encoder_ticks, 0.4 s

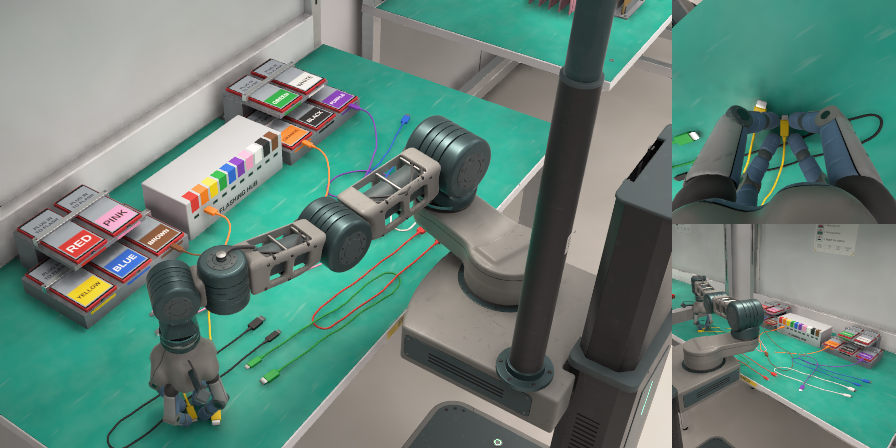R joints 19 -96 88 3 23 89 38, 370 469 18, 0 0 -100, 97 26 0, 24, tips 0 -22 157, 21 0 157, 0 21 157, -21 0 158. Torso joints 560. Base. Camera -368 1107 1201, 44 -62 -64, -82 -58 0
2265,955,3047,2079,2315,3065,2485,24,0,-22,157,21,0,157,0,21,157,-21,0,158,560,0,0,2048

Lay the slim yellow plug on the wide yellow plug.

2265,958,3051,2071,2314,3068,2485,13,0,-15,156,14,0,156,0,14,155,-14,0,155,560,0,0,2048
